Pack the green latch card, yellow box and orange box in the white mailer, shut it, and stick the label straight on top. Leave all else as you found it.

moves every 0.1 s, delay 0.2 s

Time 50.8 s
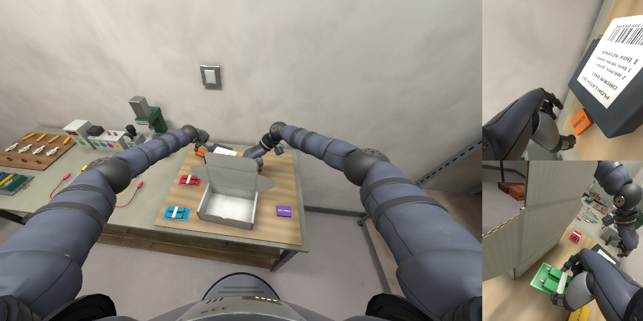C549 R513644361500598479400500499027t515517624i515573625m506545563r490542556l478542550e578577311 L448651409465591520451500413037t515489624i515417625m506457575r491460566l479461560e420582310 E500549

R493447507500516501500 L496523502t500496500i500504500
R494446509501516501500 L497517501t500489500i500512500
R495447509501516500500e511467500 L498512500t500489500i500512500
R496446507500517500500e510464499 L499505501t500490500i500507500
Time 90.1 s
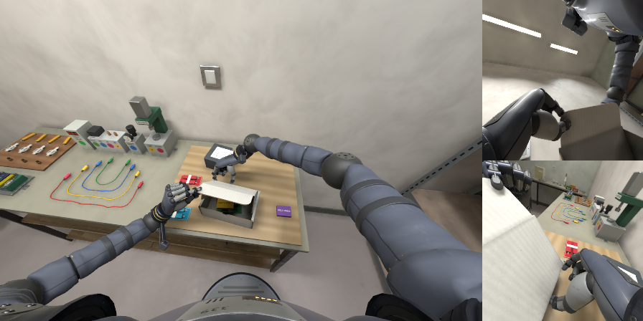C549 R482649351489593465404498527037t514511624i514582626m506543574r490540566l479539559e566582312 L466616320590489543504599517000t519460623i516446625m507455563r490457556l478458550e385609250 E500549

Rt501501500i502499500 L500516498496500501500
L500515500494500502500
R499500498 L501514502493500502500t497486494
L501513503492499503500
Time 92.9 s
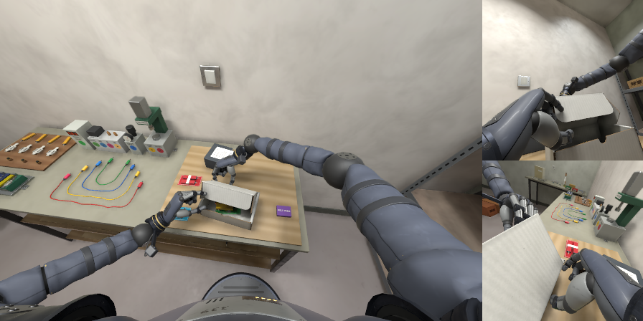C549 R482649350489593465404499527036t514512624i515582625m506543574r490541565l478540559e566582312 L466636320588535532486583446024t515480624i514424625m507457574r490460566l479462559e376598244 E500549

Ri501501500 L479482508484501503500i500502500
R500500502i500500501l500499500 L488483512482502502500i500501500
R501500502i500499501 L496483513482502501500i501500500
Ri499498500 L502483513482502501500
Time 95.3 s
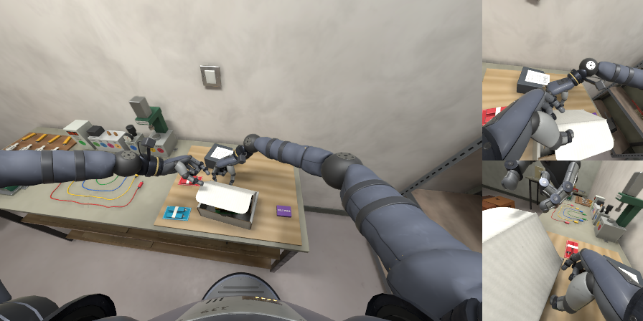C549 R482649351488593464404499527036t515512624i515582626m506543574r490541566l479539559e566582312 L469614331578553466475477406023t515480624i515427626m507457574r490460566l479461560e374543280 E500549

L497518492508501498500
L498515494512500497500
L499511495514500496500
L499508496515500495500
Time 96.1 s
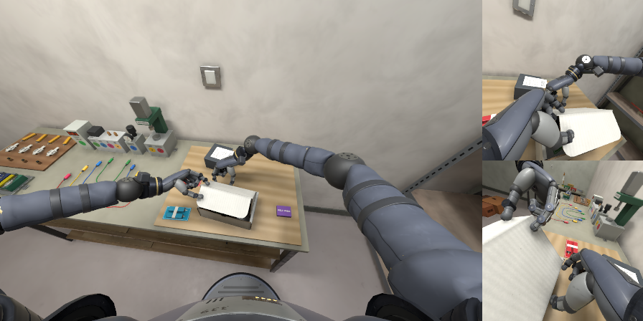C549 R482649350488593465404499529036t514512624i515582626m506543574r490541566l479539559e567582312 L468626326581554479471506404023t516480625i515427626m507457574r490460566l479461560e368567267 E500549

L499507497518500495500e504531479
L499507497518500495500e506531479
L500507498518500494500t497499500
Rt501499500 L500508498517500494500
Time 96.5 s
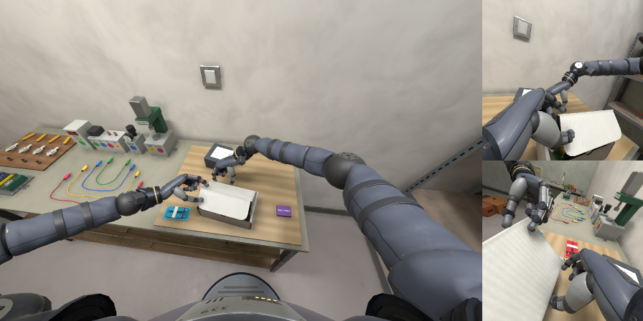C549 R482649350488593465404499529036t515512624i515582626m506543574r490541566l479539559e567581312 L467628325585552492473531409023t517480625i515427626m507457574r490460566l479461560e368578257 E500549

L500508498517500494500t496499499
L500508498518499495500
L500509499518499495500
L500509498518500495500t496500500
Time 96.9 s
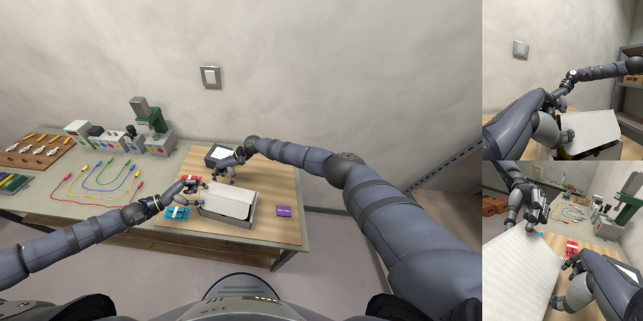C549 R482649350488593465404499529037t515511624i515582626m506543574r490541566l479539559e567582312 L467631325589546505476555420023t517479625i515427626m507457574r490460566l479461560e372590251 E500549

L501511497518501495500t496500500
Rt502500501 L501512497517501495500t495502500i499499500
Ri500501500 L501512496512500496500t495505500i499496500
L500510495506500498500t496506500
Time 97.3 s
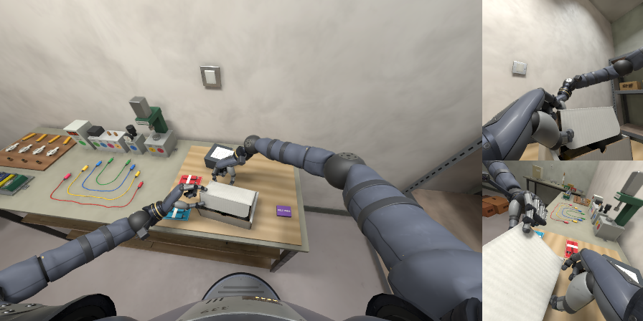C549 R482649350488593465404499529037t515511624i515582626m506543574r490541566l479539559e567582312 L466635324592536516481575437022t516479624i515426626m507457574r490460566l479461560e377599248 E500549

L500506495499499501500i500498499
L500503496491499504500t498503500
L500501496486498505500
Rt502500499 L500500495484498506500t499500500i501501500
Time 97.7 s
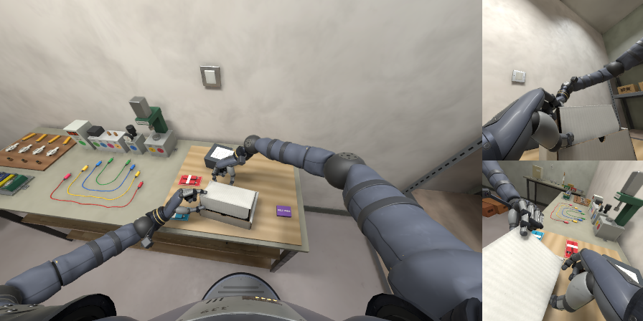C549 R482649350488593465404499529037t515511625i515583626m506543574r490541566l479539559e567582312 L466638322592532520484582445030t513484624i514421626m507457574r490460566l479461560e380603246 E500549

L499501493484497508500t501499500
Rt501500499 L499503492484497509500t502500500i500502500
L500507491487495510500t503502500i500502500
L500511490491493512500
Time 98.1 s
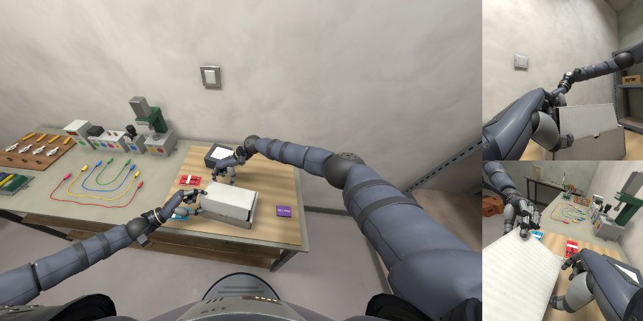C549 R482649350488593465404499529037t515511624i515583626m506543574r490541566l479539559e567582312 L465639320588545515479566428033t512485624i515417625m507457574r490460566l479461560e374596244 E500549

L502514491496492514500
L504516492501492514500
L504516493504492513500i500505500
Rt501500501 L504515495506492512500
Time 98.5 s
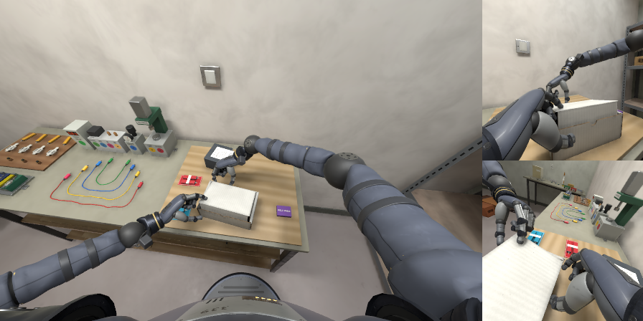C549 R482649350488593465404499529037t515511624i515583626m506543574r490541566l479539559e567582312 L465644316578561516476551418035t515487624i515416625m507457574r490460566l479461560e372593239 E500549

L503513497505494510500i500506501
Ri500499500 L502510498503496507500
L501506499501497504500i500506500
Li500506500
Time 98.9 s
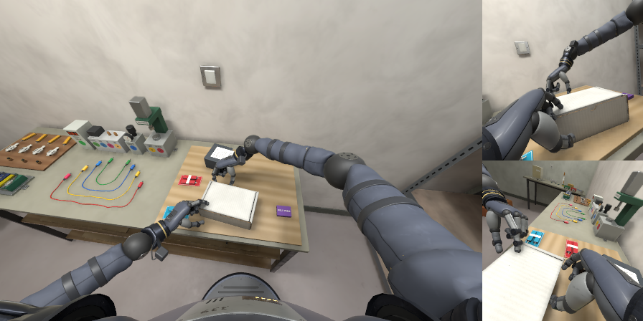C549 R482649350488593465404499529037t515511625i515583626m506543574r490541566l479539559e567582312 L465650315564572528476553419035t515487624i515417625m507457574r490460566l479461560e379602226 E500549

hold
Li500508499
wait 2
Li500508499
Li500509500
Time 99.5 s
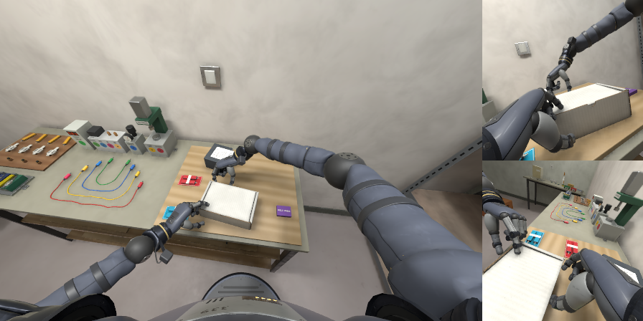C549 R482649350488593465404499529036t515511624i515582626m506543574r490541566l479539559e567582312 L466651314561573531476554419035t515487624i515418626m507457574r490460566l479461560e382605223 E500549

Rt501499499
hold
Li500509499
Li500510499
Rt501500500
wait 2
Rt501500501
Li500510499
hold
L500501500
L500499500i500510499
R500497501 L500497500
R500494504 L500495500
R502489507 L499490500i500505500
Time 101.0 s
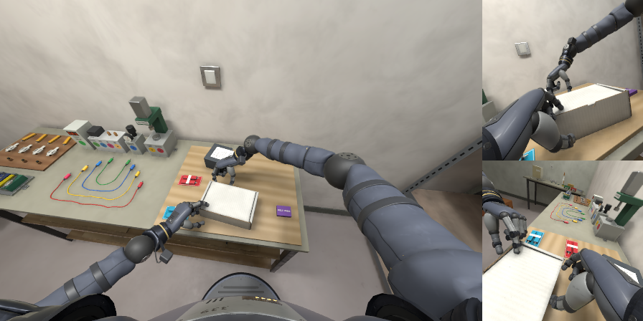C549 R482649350488593465404499529036t515511625i515582626m506543574r490541566l479539559e567582312 L466651314561573531476553419033t515487624i515421625m507457574r490460566l479461560e382605223 E500549

R503484510t499500500 L497482500i500500501
R503485510 L495479499i500493501
R502489508 L495481500i500492500
R501494504 L497487500i500494500
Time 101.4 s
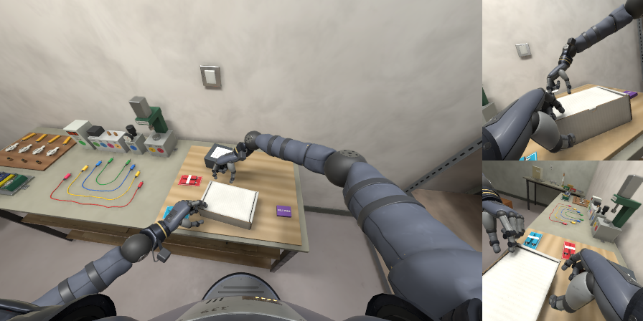C549 R483644353488593465404499529037t516511625i515582626m506543574r490541566l479539559e567579312 L465646314561574530476553419030t515487624i515427625m507457574r490460566l479461560e380603222 E500549

hold
hold
hold
R501497499500503500500t500505500i500494500 L500498501498499499500t500493500i500506500
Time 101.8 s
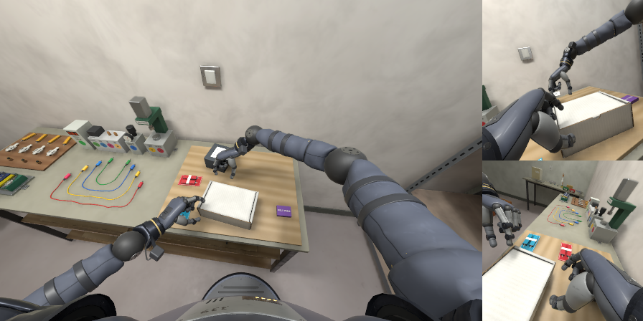C549 R483641355488593465404499529037t515511625i515582626m506543574r490541566l479539559e567578313 L464641314561574530476553419034t515487624i515419625m507457574r490460566l479461560e378599222 E500549

R503495498500506500500t500511500i500488500 L499495503496497498500t500487500i500512500
R507492496500511500500t500511500i500489500e523487501 L499492509493495497500t500488500i500512500
R510491493500514500500t500509500i500494500e530484499 L498492514489492496500t500490500i500511500
R514492490500517500500t500504500i500497500 L496493522487491495500t500498499i500504499r500500499l500500499
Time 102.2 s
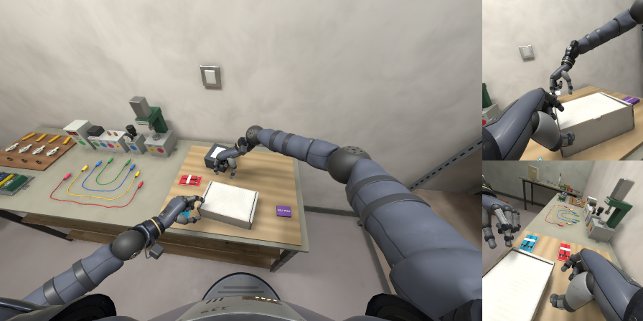C549 R484640354487593465406499533029t515516625i515576626m506543574r490541566l479539559e569577313 L463640315561574529479551417025t515481624i515425626m507457574r490460566l479461560e378600222 E500549

R517495487500518500500t500501499i500496499 L495496527486490495500t500499500i500503500r500499500l500501500
R519497485499519501500t501506498i501492498m500500499r500500498l500501499 L495498530486490495500i500502500r500499500
R519498485499519502500t500501500i499500500m500500501r500499500l500501500 L494500532486489495500t500495499i501507499m500500499r500500499l500500499
R519499486498518502500m500500501r500500501l500500501 L494501533486490496500t499500500i500501500m500500501r500501500l501500500
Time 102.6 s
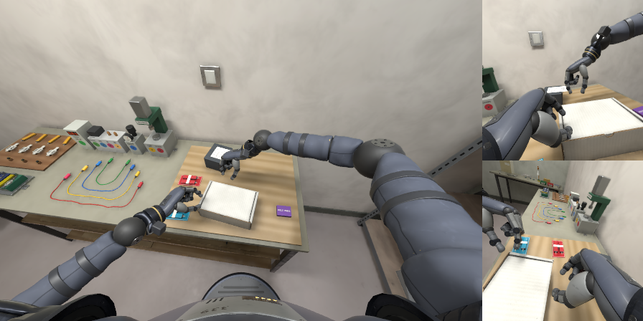C549 R489637351479593470416499554017t515524625i515569625m506543574r490541566l479539559e583569312 L462637323563574523493536407013t515473624i515434625m507457574r490460566l479461559e380604227 E500549

R518499487497518502500i499504501r500500501 L494502533487490496500t500496499i500504499m499500500l500500499
R517499488497518503500e520491491 L494502533487490496500t500501500i500499500m500500501r500500501l500500501
R516499488497517504500 L494503533486489495500t500496499i500503499m500500499r500500499l500499500
R516501490497518505500 L495502533486489495500t501493498i501507498m500500497r500500497l501499498
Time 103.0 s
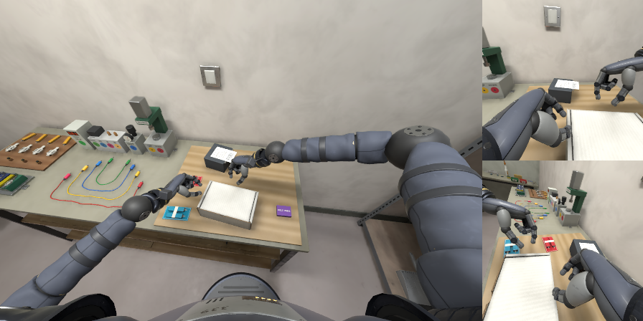C549 R497637345469592475434498575016t515525624i515569625m506543574r490540566l478539560e593558309 L460638337564574518509516402009t515471624i516438625m506457574r490460566l479461559e385611238 E500549

R516501491497519505500 L496502532486489496500t501491498i501509497
R516501491498518505500 L496503531486490496500i501506498m500500497r500500497l501500497
R514501491499518504500 L495503531486490496500t499506502i498491502m500500502r500500502l500500502
R513501489499518504500 L495503530486489496500r500500502l500500502
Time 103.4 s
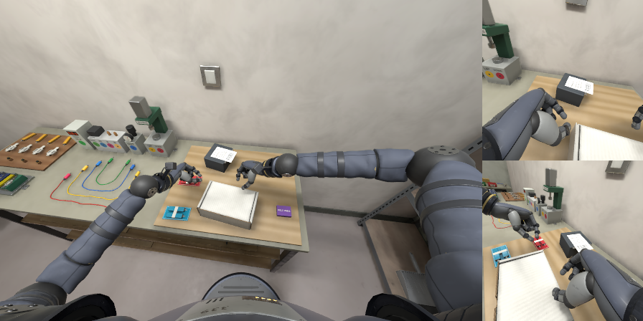C549 R503636340457588481456498590016t515525625i515569625m506543574r490540566l478539560e605568300 L458639351567573512524494403000t516465622i517445623m506457571r490460564l479460558e392615251 E500549

R512502488499518505500 L496503529486489496500t499507502
R513503488500518505500e511522477 L497504528486489496500m500500502r500500501l500500501
R512503487500518504500 L498504527486489496500i500499501
R512503487500518504500 L498504526486489496500
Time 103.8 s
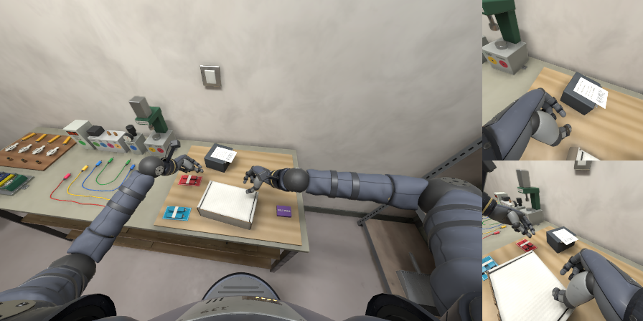C549 R508637336448585492481497598016t515525625i515569625m506543575r490540566l478539560e613581289 L456640364570571508538472412008t515470624i515437625m506457573r490460565l479460559e400616265 E500549

R511504486500519504500 L498505526486490496500
R511504487500518504500 L498505526486490496500
R510503488501516504500 L499505525486489496500
R508503492501512503500 L500506524486489496500
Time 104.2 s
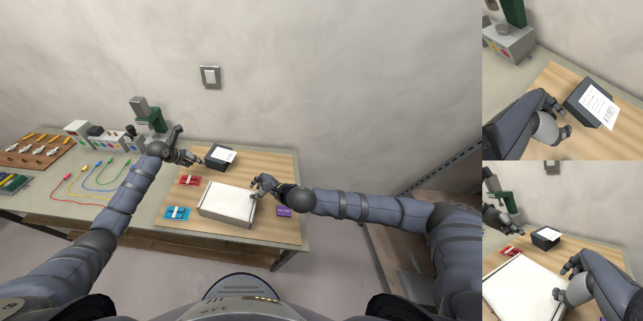C549 R513638331443581508508496600016t515525625i515569625m506543575r490540566l478539560e616589279 L456642375574567504548452427009t515471624i515436626m506457575r490460566l479460559e408614278 E500549

R505502494500508501500 L502507523486489496500
R502501497500504501500 L503507523487489496500
L503507522487489496500
L504508520487490496500i499495501
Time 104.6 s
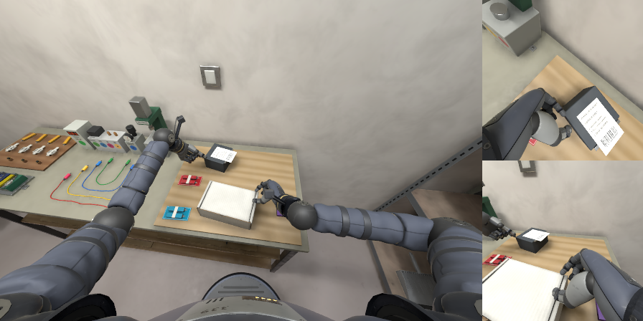C549 R517639328442579519527496596016t515525625i515569625m506543575r490540566l478539560e616595274 L456644385578563502554435447008t515471624i516438625m506457575r490460566l479460559e417608292 E500549

R500500501 L506509518487491497500i499492501
L506509514490493498500i498489502
L506508510494495499500i498486503
L504506505497497499500i497484504
